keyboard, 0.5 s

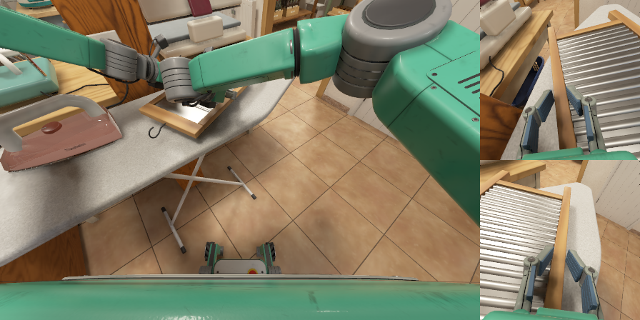R -34 309 480, 41 57 71, 87 -1 -49, 23. L -207 310 576, 41 58 71, 87 0 -50, 23. Base. Head 0 55. Camera 496, 0 82 57, 100 0 0

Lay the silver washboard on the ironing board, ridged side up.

R> f15 w1 x23 L> f15 w1 x22
